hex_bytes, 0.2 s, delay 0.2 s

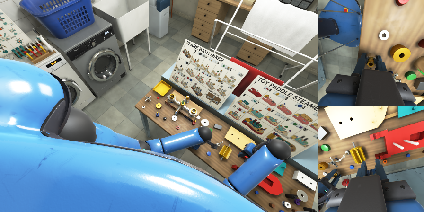R 446 737 90, 0 100 -1, 70 0 -71, 28. L 219 854 183, 0 100 0, 62 0 79, 32. Base. Camera 868, 0 88 47, 100 0 0

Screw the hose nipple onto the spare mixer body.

800800800800800800B5080C8117B98028017E4CB4800800800
